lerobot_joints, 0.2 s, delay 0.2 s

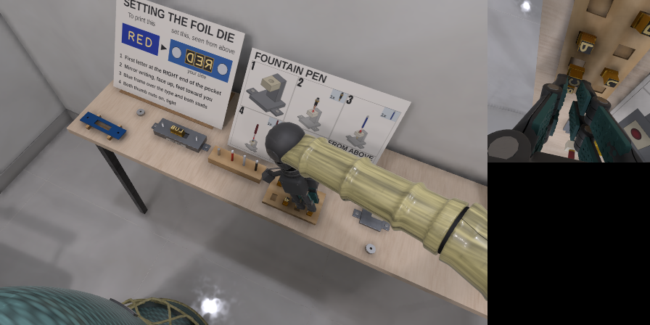R joints 123 42 54 122 95 91 -23, 620 -238 70, 3 -42 -91, 100 7 0, 14. Torso joints 502. Base. Camera 244 -206 801, 47 20 -86, 46 -88 5
{"j1.pos": 122.9, "j2.pos": 41.9, "j3.pos": 54.5, "j4.pos": 121.9, "j5.pos": 95.1, "j6.pos": 91.0, "j7.pos": -22.6, "grip.pos": 13, "t1.pos": 501.8, "forward.pos": 0.0, "left.pos": 0.0, "turn_left.pos": 0.0}

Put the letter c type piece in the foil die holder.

{"j1.pos": 124.7, "j2.pos": 36.1, "j3.pos": 59.2, "j4.pos": 120.0, "j5.pos": 102.0, "j6.pos": 93.5, "j7.pos": -20.0, "grip.pos": 0, "t1.pos": 501.8, "forward.pos": 0.0, "left.pos": 0.0, "turn_left.pos": 0.0}
